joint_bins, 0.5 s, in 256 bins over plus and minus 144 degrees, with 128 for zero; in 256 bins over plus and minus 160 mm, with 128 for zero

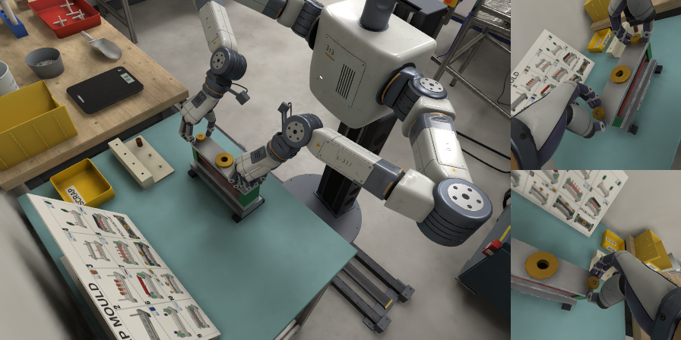R joints 118 33 -117 118 67 -66 91, 530 -91 995, 0 0 -100, 100 1 0, 33, tips 14 22 124, 24 71 126, 6 70 125, -10 40 65, -22 39 58. L joints 98 51 -94 125 66 -66 56, 493 115 996, 0 -1 -100, -91 42 0, 34, tips 15 -23 125, 24 -71 126, 6 -71 125, -10 -41 63, -21 -39 57. Torso joints 662. Base. Camera 784 535 1709, -36 -49 -79, -84 54 5

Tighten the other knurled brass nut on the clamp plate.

128 128 128 128 128 128 128 50 128 134 128 127 120 129 128 121 128 128 128 128 129 128 129 128 128 128 128 128 128 127 53 128 123 128 128 136 128 128 135 128 128 129 130 128 128 130 128 128 128 128
